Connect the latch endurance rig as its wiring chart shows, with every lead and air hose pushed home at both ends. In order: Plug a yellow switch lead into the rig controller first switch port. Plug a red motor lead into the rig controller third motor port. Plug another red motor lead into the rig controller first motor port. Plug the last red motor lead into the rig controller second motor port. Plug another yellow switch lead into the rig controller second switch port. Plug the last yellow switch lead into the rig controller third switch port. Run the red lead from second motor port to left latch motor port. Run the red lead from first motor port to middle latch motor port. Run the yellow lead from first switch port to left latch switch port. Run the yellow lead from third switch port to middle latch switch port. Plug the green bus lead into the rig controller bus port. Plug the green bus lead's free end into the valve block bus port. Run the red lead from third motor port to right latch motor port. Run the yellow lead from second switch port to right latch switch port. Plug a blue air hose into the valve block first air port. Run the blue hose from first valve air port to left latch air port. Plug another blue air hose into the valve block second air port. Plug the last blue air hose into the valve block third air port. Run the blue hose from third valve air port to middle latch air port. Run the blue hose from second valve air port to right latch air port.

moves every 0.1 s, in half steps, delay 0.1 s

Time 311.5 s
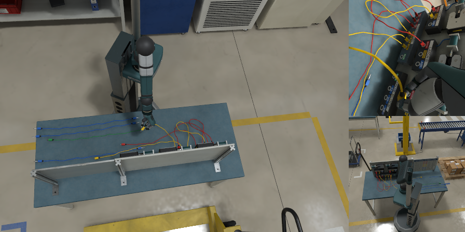C568 R498906389448578466583536457000t515536624i516558625m507545563e494771449

R617496547517464504500
R614496547518466505500
R604496543517468506500
R590496536514472506500
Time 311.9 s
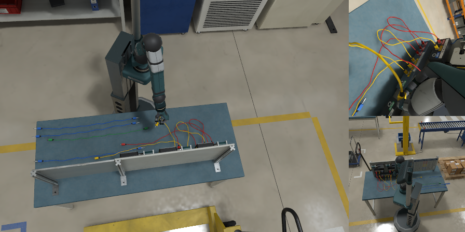C568 R521905397454581463589543483000t515536624i516558625m507545563e503770454

R557498524508484503500
R526500511
hold
hold
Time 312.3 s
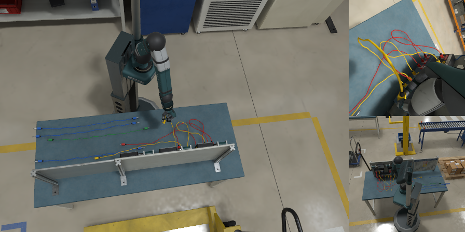C568 R530905401456582463589545494000t515536624i516558625m507545563e507770455

hold
hold
R503500500
R503500500
